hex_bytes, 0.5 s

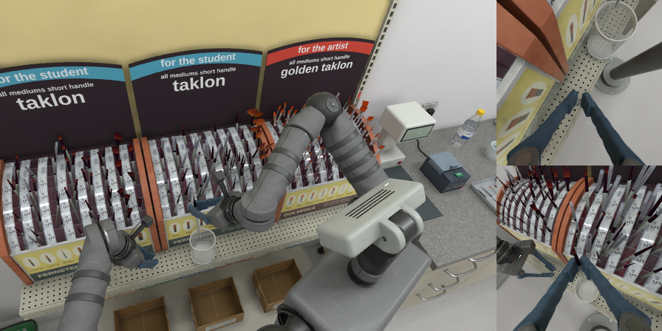R -77 801 561, -63 64 44, 59 2 81, 5. L -210 973 482, 30 92 25, 63 1 -78, 8. Camera 1046, 7 73 68, 100 -9 0

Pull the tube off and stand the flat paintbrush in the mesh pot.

7028048EE800800800FFF7DA7F283E7FA806800F42
